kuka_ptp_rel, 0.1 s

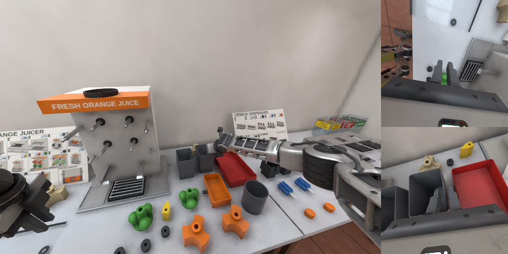R joints 81 26 -101 59 57 -37 -132, 710 -184 118, 71 7 -71, 11 -99 1, 20. L joints 90 85 -89 127 85 -85 -40, 352 341 192, 15 0 -99, 98 13 15, 12. Torso joints 398. Base. Camera 132 -8 544, 90 -8 -42, -9 -100 0

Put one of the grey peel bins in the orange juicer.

R: PTP_REL {A1 -0.01, A2 0.05, A3 0.01, A4 0.00, A5 0.04, A6 0.05, A7 -0.07}
R: GRIP(0.3)
